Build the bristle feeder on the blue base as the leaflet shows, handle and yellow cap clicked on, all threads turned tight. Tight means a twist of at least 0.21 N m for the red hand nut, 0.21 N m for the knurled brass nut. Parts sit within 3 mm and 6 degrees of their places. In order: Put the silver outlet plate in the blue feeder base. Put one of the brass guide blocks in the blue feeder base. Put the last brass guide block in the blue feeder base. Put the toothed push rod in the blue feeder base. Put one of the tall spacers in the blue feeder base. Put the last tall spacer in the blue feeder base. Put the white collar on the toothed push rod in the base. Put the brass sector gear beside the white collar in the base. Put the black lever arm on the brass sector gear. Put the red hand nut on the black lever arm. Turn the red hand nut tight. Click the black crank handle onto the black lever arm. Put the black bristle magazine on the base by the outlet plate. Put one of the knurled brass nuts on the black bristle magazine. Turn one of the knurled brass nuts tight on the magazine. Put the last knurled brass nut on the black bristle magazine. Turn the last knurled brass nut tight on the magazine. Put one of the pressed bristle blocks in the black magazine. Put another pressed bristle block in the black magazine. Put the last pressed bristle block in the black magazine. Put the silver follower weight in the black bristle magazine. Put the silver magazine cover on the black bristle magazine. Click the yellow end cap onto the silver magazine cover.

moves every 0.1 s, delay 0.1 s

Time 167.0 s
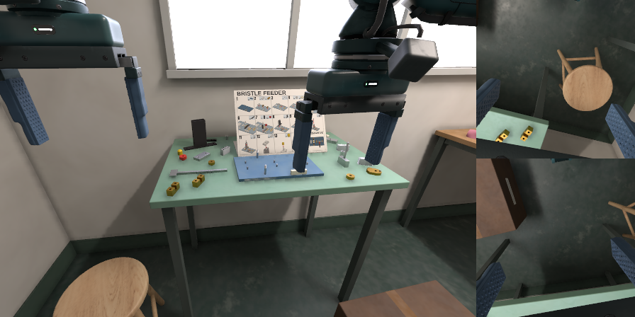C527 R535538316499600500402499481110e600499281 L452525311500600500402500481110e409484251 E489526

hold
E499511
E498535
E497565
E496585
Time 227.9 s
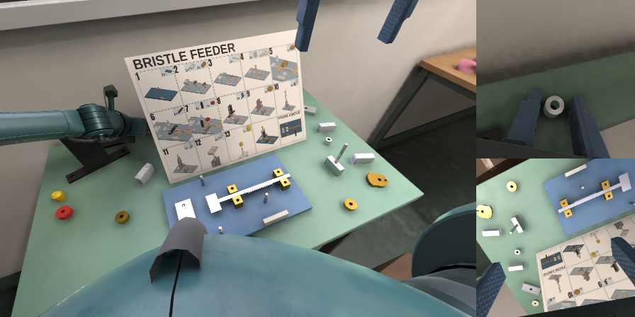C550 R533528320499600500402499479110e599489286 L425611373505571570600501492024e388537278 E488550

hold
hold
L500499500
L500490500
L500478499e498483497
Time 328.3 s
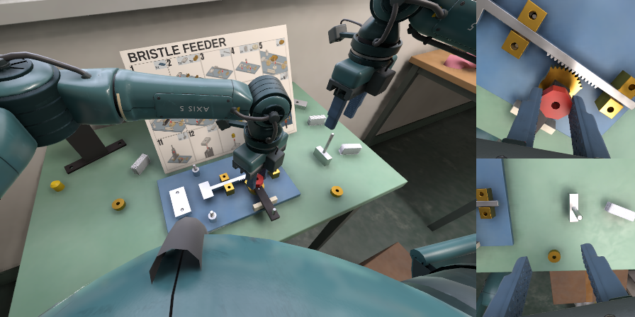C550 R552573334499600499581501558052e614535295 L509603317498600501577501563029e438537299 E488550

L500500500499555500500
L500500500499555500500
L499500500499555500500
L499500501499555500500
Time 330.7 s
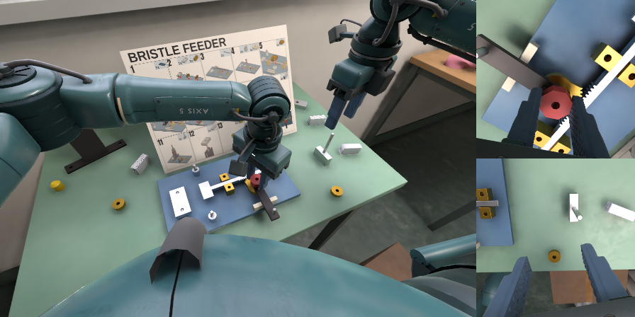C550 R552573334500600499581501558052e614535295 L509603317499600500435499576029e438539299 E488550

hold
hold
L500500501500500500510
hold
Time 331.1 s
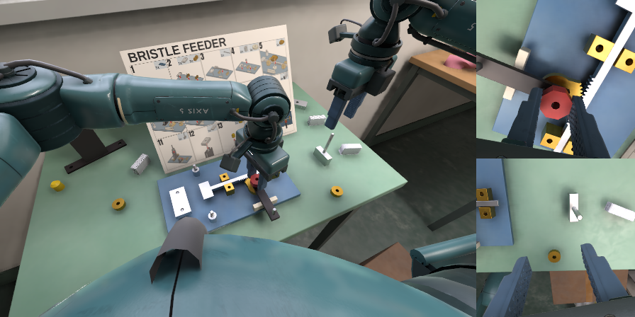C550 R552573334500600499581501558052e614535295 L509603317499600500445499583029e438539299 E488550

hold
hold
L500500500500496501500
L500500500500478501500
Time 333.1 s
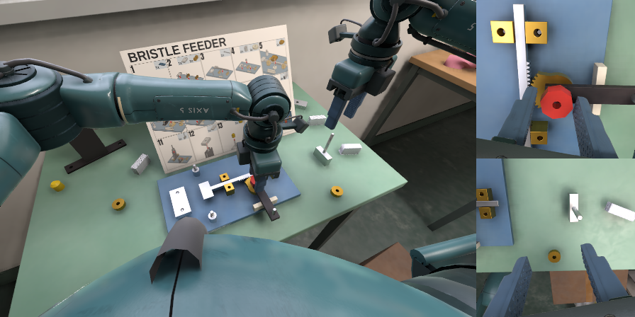C550 R552573334500600499581501558052e614535295 L509603317499600500529501404039e438538299 E488550

L500500500501445500500e502494500
L500500500500445500500
L500500499500445500500
L501500500500445500500
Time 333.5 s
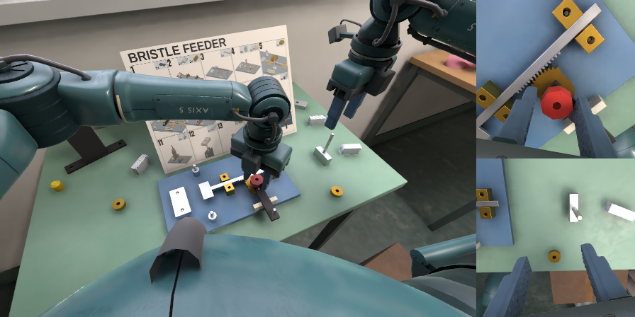C550 R552573334499600499581501558052e614535295 L509603317499600500592501462039e438537299 E488550

L501500500500446500500
L501500500500446500500
L500500500500445500500
L500500500500445500500
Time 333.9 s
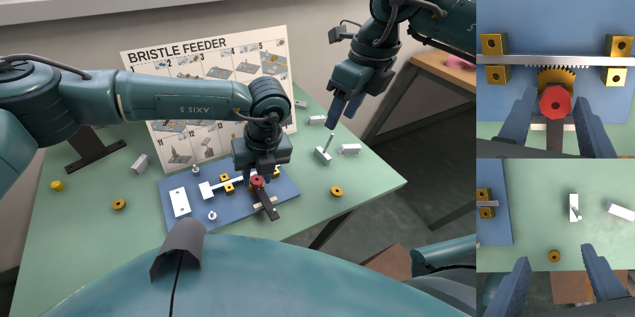C550 R552573334500600499581501558052e614535295 L509603317499600500596501529039e438537299 E488550

L500500500500445500500
L500500500500445500500
L500500501500449500500
L500500501500467501500
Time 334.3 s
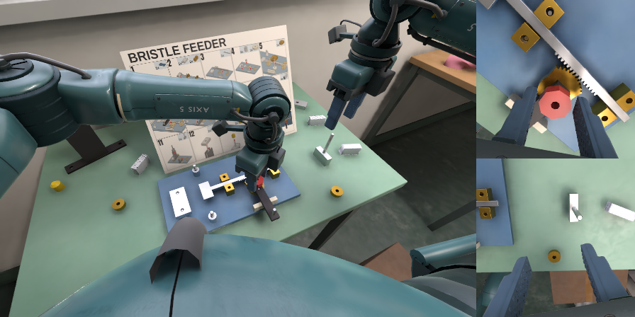C550 R552573334500600499581501558052e614535295 L510603317499600500547500588039e438537299 E488550

L500500500500487501500
hold
L500500500500500500461
hold
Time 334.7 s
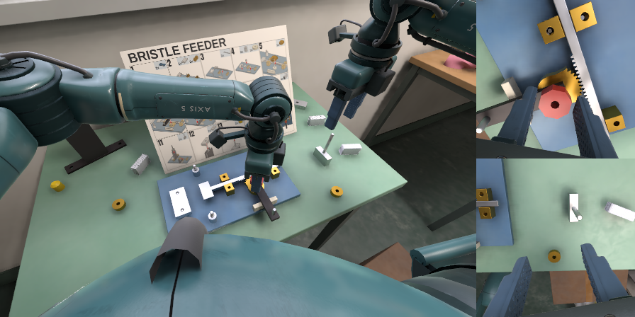C550 R552573334500600499581501558052e614535295 L510603317498600500519500598039e439536299 E488550

L500500500
hold
L500500501500504499500
L500500501500522499500
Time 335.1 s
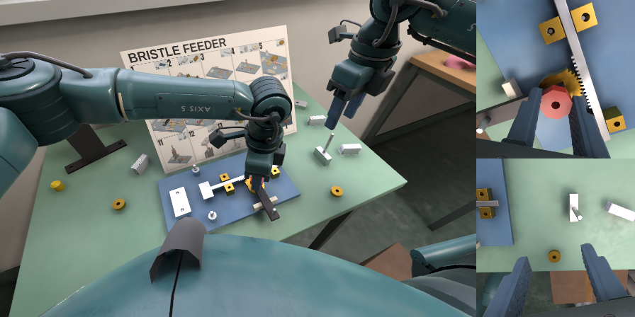C550 R552573334500600499581501558052e614535295 L509603317498600500520500598029e438536299 E488550

L500500501500542500500
L500500500500553500500
L500500500500555500500
L500500501500555500500
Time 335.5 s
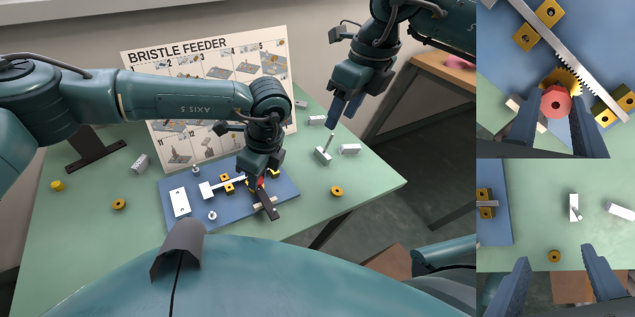C550 R552573334500600499581501558052e614535295 L509603317498600500563501578029e438537299 E488550

L500500501500555500500
L500500501500555500500
L499500501499555500500
L499500501499555500500
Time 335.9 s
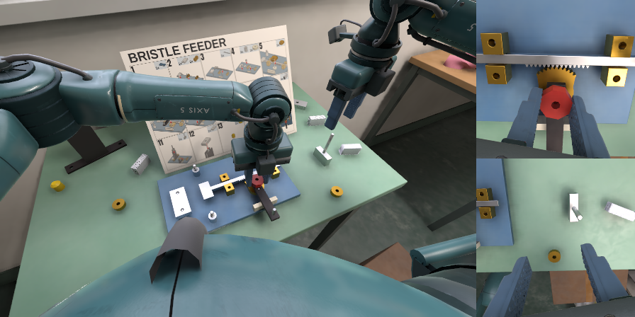C550 R552573334500600499581501558052e614535295 L509603317498600501599501510029e438537299 E488550

L499500501500555500500
L499500501500555500500
L499500501500555500500
L499500501500555500500
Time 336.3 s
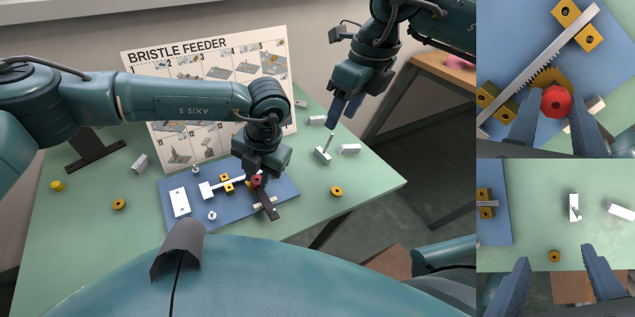C550 R552573334499600499581501558052e614535295 L509603317499600501571501429029e438538299 E488550

L499500501500555500500
L499500501500555500500
L500500501500555500500
L500500501500554501500
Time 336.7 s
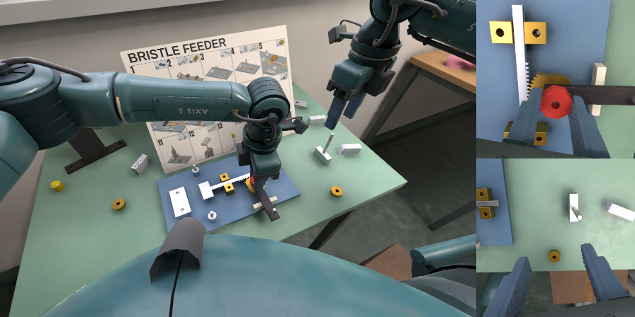C550 R552573334499600499581501558052e614535295 L509603317499600501510501400029e437538299 E488550

L500500501500554501500
L500500501500555501500
L500500501500555501500
L500500501500555501500
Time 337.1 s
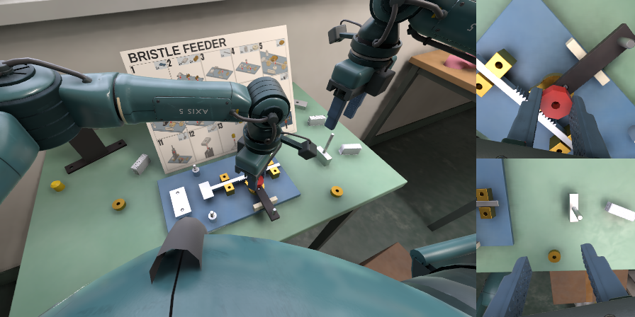C550 R552573334500600499581501558052e614535295 L509603317499600501429500429029e438538299 E488550

L500500501500555501500
L500500501500555501500
L500500501500555501500
L500500501500555501500
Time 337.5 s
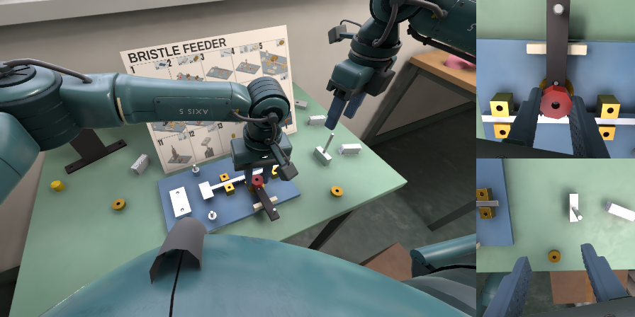C550 R552573334500600499581501558052e614535295 L509603317499600501401499490029e438538299 E488550

L500500501500555501500
L500500501500555501500
L500500501500551501500
L500500501500533501500
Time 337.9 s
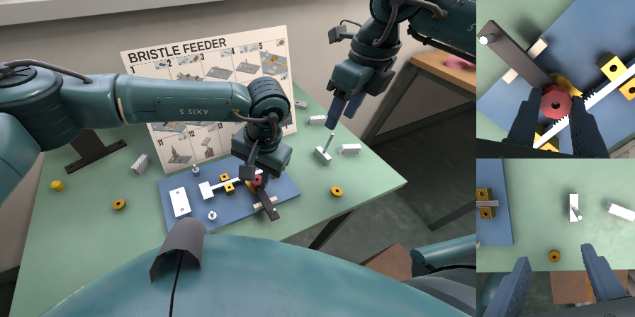C550 R552573334500600499581501558052e614535295 L509603317499600500423499563029e438539299 E488550

hold
hold
L500500501500500501500
hold
hold
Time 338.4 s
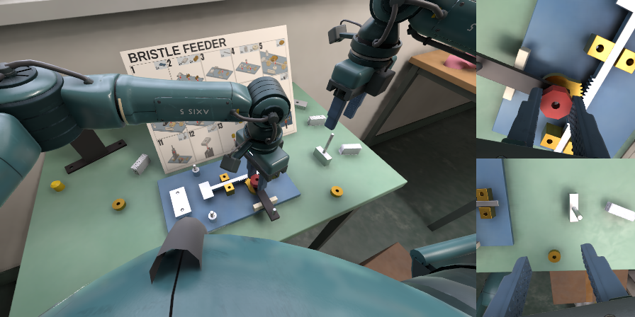C550 R552573334500600499581501558052e614535295 L510603317499600500445499583029e438539299 E488550

L500500501500500501510
hold
hold
hold
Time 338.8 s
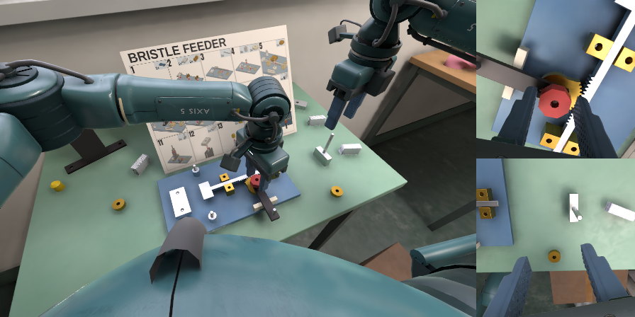C550 R552573334500600499581501558052e614535295 L510603317499600500445499583039e438539299 E488550

L500500500500496500500
L500500500500478500500
L500500500501458500500
L500500500501447500500
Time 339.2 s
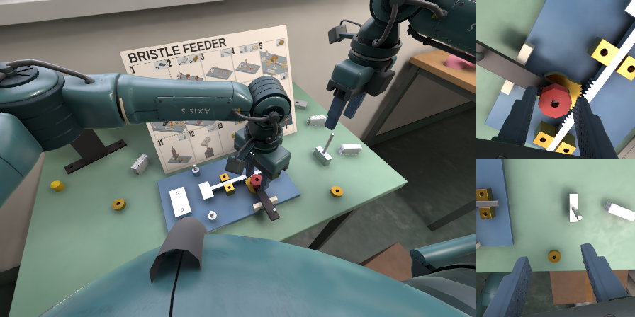C550 R552573334500600499581501558052e614535295 L510603317499600500429499571039e438539299 E488550

L499500500500445500500
L499500500500445500500
L500500500500445500500
L500500500500445500500
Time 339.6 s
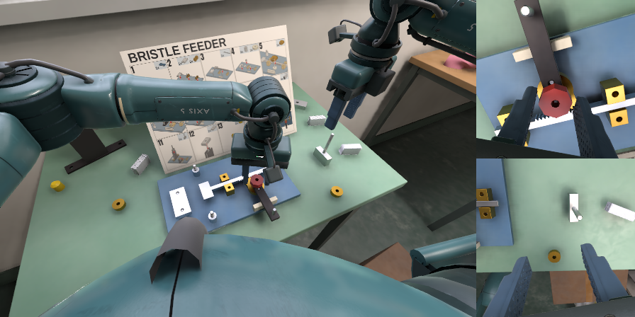C550 R552573334500600499581501558052e614535295 L509603317498600501400498490039e438539299 E488550

L500500500500445500500
L499500500500445500500
L500500499501446500500
L500500499501446500500
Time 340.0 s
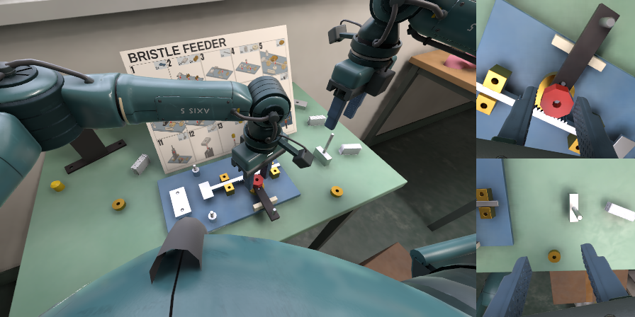C550 R552573334500600499581501558052e614535295 L509603317498600500429499429039e438539299 E488550

L500500500500445500500
L500500500500445500500
L500500500500445500500
L500500499501445500500
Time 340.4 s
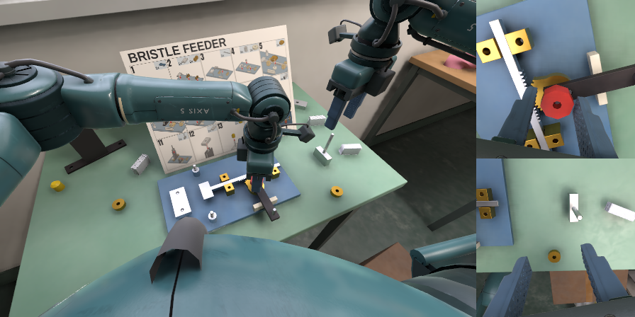C550 R552573334500600499581501558052e614535295 L509603317498600500500500400039e438538299 E488550

L500500500501445500500
L500500500500445500500
L500500500500445500500
L500500499500445500500
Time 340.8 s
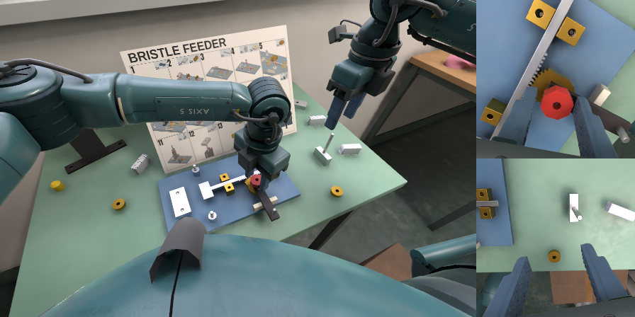C550 R552573334500600499581501558052e614535295 L509603317499600500571501429039e438538299 E488550

L500500500501446500500
L500500500500445500500
L500500500500445500500
L501500500500445500500e501497501
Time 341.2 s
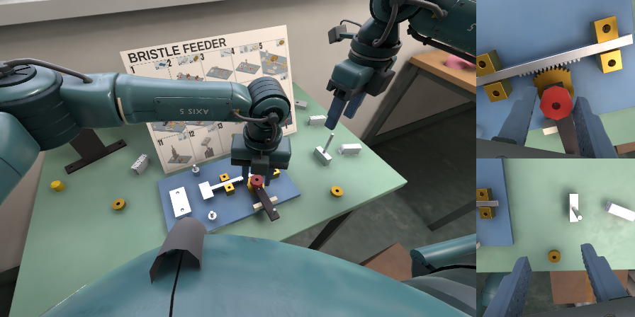C550 R552573334500600499581501558052e614535295 L509603317499600500600501500039e438538299 E488550

L501500500500445500500
L501500500500445500500
L500501500500446500500
L500500501501446500500
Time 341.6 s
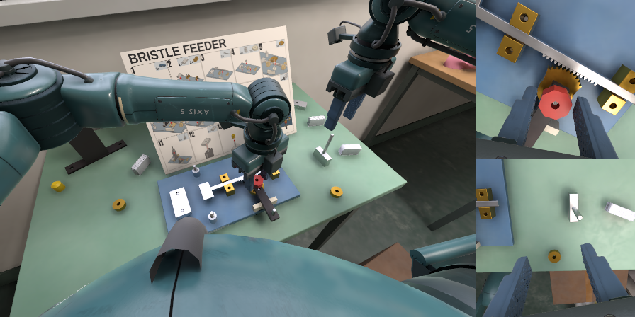C550 R552573334499600499581501558052e614535295 L509604317499600500571501571039e438538299 E488550

L500500501500449500500
L500500500500467500500
L500500500500487500500
hold
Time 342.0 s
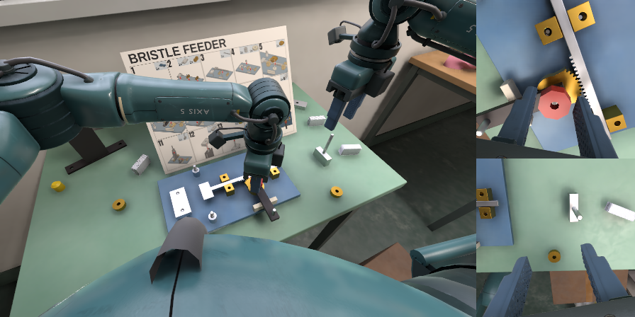C550 R552573334500600499581501558052e614535295 L509604317499600501520500598039e438538299 E488550

L500500500500500500461
hold
hold
hold
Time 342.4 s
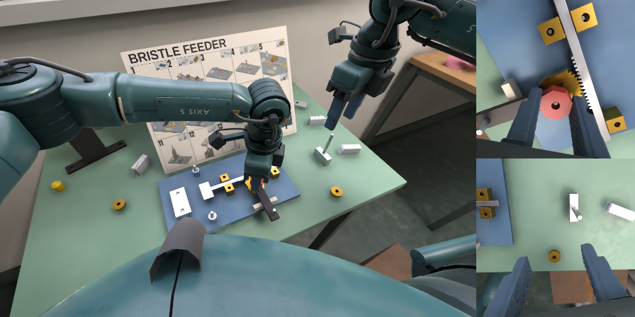C550 R552573334500600499581501558052e614535295 L509604317499600500520500598029e438538299 E488550

L500500501500503500500
L500500501500521500500
L500500500500542500500
L500500500500553500500
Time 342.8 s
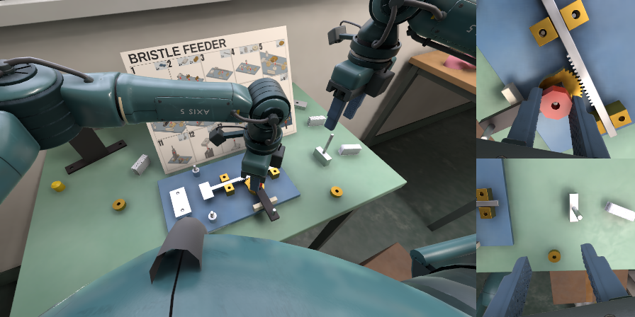C550 R552573334500600499581501558052e614535295 L509604317499600500538500592029e438538299 E488550

L500500500500554500500
L500500500500554500500
L500500500500555500500
L500500500500555500500
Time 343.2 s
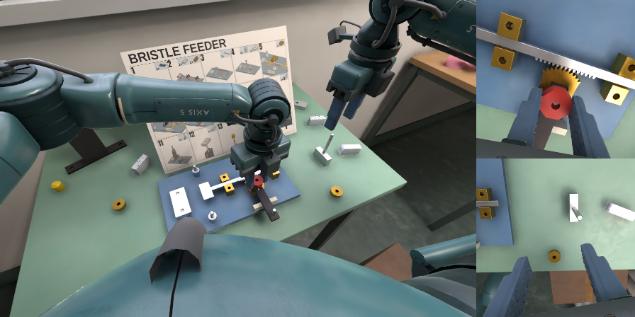C550 R552573334500600499581501558052e614535295 L509604317499600501592501539029e438538299 E488550

L500500500500554500500
L499500500500554500500
L499500500500554500500
L499500500500555500500
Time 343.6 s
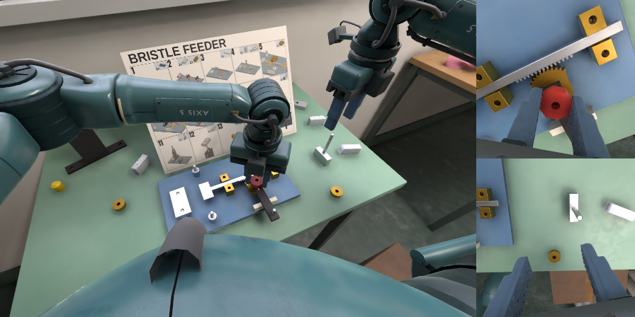C550 R552573334499600499581501558052e614535295 L509604317499600501593501463029e438538299 E488550

L499500500500555501500
L499500501500554501500
L499500501500554501500
L499500501500554501500
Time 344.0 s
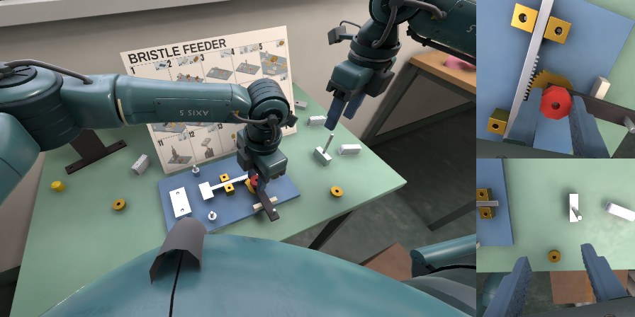C550 R552573334499600499581501558052e614535295 L509604317499600501541501409029e438539299 E488550

L499500501500555501500
L499500501500555501500
L499500501500554501500
L499500501500554501500
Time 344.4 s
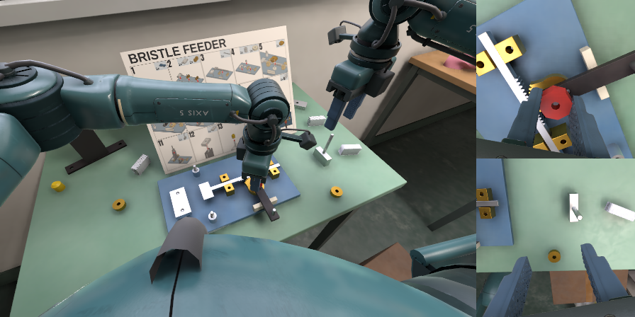C550 R552573334499600499581501558052e614535295 L509604317499600501456500410029e438539299 E488550

L499500501500553501500
L499500502500547501500
L500500502500541501500
L500500502500538501500
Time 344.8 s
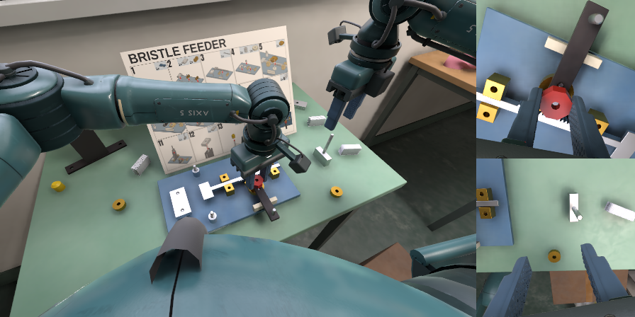C550 R552573334500600499581501558052e614535295 L509604317499600500412499452029e438539299 E488550

L500500502500535500500
L500500501500524500500
hold
hold
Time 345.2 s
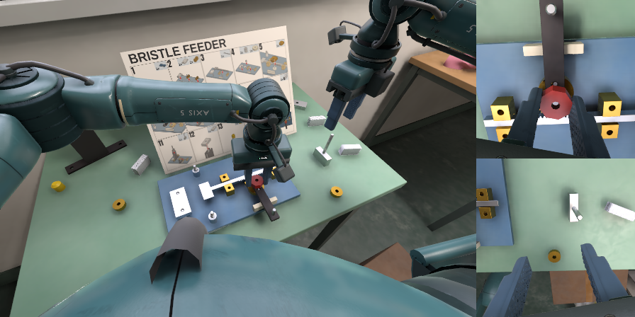C550 R552573334500600499581501558052e614535295 L509604317499600500401499488029e438539299 E488550

hold
L500500501501502500511
hold
hold
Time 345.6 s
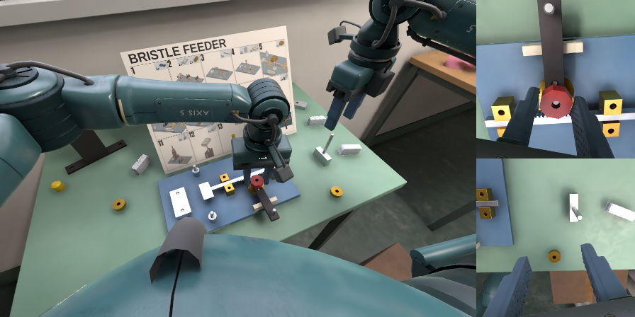C550 R552573334500600499581501558052e614535295 L509604317499600501401499490040e438539299 E488550

hold
L500494500
L499485500
L491480499500497500500
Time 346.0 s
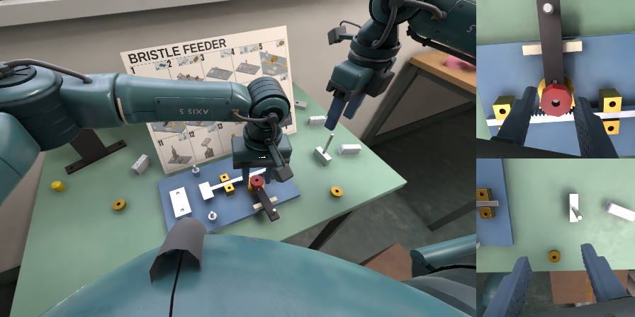C550 R552573334500600499581501558052e614535295 L509602317499600501400499490040e438538299 E488550

L478483497499494501500
L464487496499490500500
L453488494500488500500
L447487494500486500500
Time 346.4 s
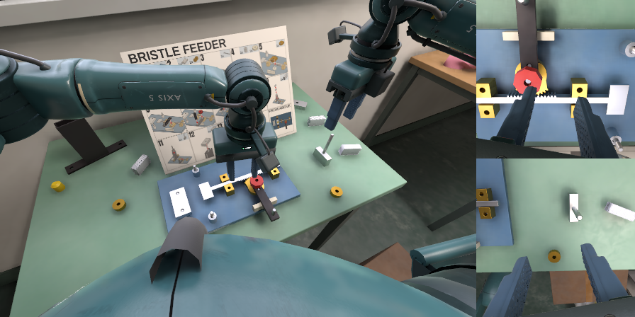C550 R552573334499600499581501558052e614535295 L499596316499600500402499480040e429534298 E488550

L446487493500485500500
L446487493499485500500
L446487493499485500500
L446487493499485501500
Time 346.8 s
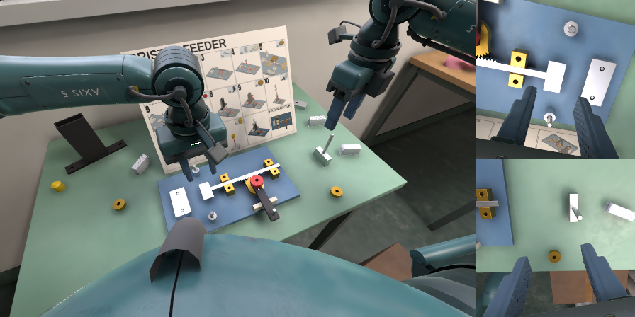C550 R552573334499600499581501558052e615535295 L476590313500600500408500460040e408531291 E488550

L446487493500485501500
L447487494500486500500
L446487494500486500500e463493462
L446487493499485501500
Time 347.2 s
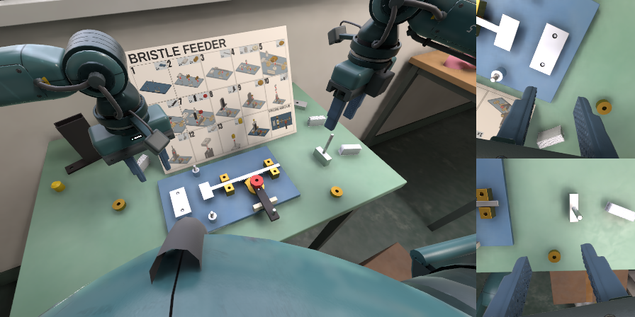C550 R552573334499600499581501558052e615535295 L451584310500600500420500440040e385528274 E488550

L446487493499485501500
L446487494500485500500
L446487494500485500500
L446487493500485501500
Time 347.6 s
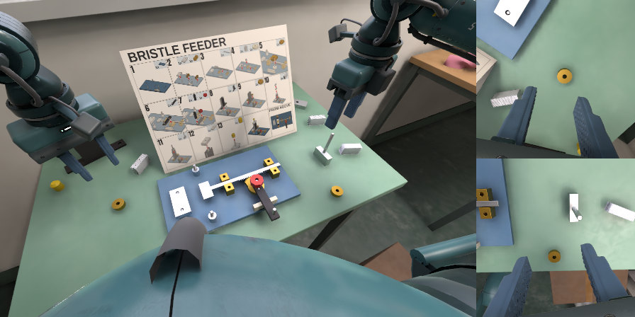C550 R552572334499600499581501558052e614535295 L429578307500600500435500424040e373528256 E488550

L447487493500486501500
L452488494500487500500
L461491496499489500500
L474494498499493501500
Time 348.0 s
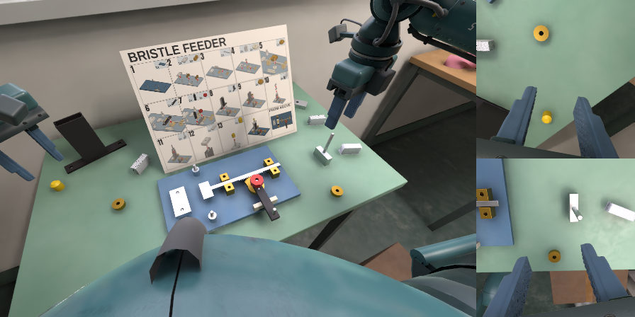C550 R552572334499600499581501558052e614535295 L411573304501600500449500414040e369529244 E488550

L488497499500497501500
hold
hold
hold
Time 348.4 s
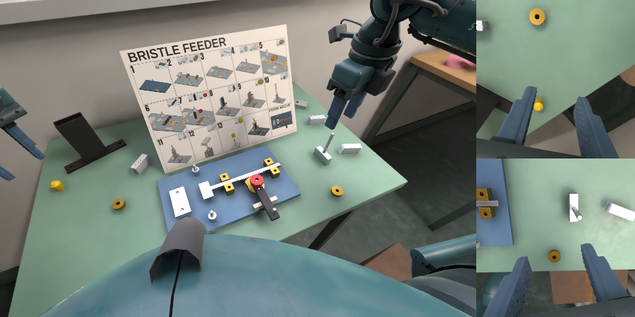C550 R552573334500600499581501558052e614535295 L406572304500600500453500412040e367530241 E488550

B500500505
B502500519
B505500538
B507501552
B507501556
